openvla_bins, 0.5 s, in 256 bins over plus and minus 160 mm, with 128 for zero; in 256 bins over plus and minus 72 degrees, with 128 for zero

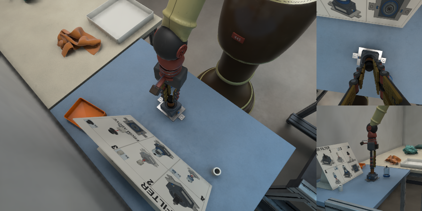R 48 -34 681, 7 42 91, -85 -45 28, 22. Base. Camera 717, -6 -42 -90

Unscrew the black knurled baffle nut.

128 128 128 122 93 53 0 128 128 128
